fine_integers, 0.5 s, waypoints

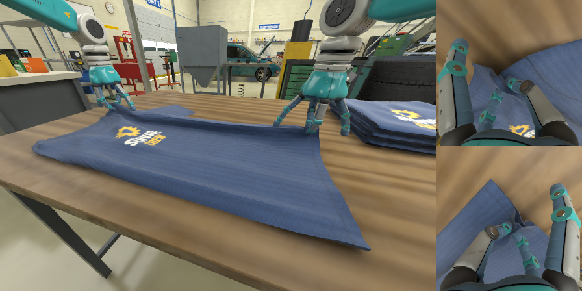R 551 -18 45, 1 0 -100, -99 -14 -1, 1, tips 0 -2 124, 75 0 122, 0 13 124, -76 0 122. L 461 589 44, 0 -1 -100, 99 14 0, 1, tips 0 1 124, 75 0 122, 0 -13 123, -76 0 122. Base. Head 26 32. Camera 158 39 197, 77 37 -52, 44 -90 0
55145,-1830,4523,-23685,20544,-60,110,0,-188,12390,7541,0,12200,0,1262,12361,-7578,0,12177,46101,58922,4412,20569,23654,-69,61,0,137,12354,7549,0,12201,0,-1264,12333,-7575,0,12181,0,0,0,4518,5511

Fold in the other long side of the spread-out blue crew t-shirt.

54377,-2180,7673,-23691,20559,-51,0,0,2431,10302,7543,0,12209,0,-2295,9582,-7614,0,12162,45423,59019,7545,20569,23662,-73,0,0,-2393,10331,7545,0,12204,0,2264,9602,-7549,0,12159,0,0,0,4505,5510
